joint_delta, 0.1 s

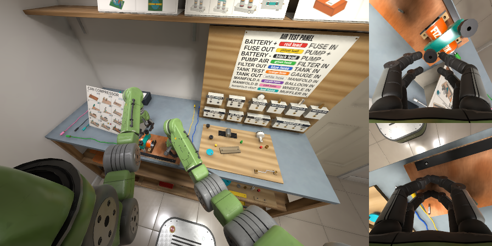R joints -42 32 11 61 133 131 100, 477 159 32, 0 0 -100, 28 96 0, 0, tips 19 -4 145, 18 5 145, -18 5 145, -18 -4 145. L joints 21 7 80 17 47 -129 -15, 545 371 128, 0 0 -100, -76 65 0, 33, tips 19 24 146, 18 -24 146, -18 -23 146, -18 24 146. Torso joints 761. Base. Camera 107 18 746, 65 15 -74, 23 -97 0

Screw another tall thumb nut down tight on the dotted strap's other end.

R499501487495513475518500t500526484i500464474m500466476r500534475 L507484516498498502782501t500500500i500500500m500499500r500500500 B500500500
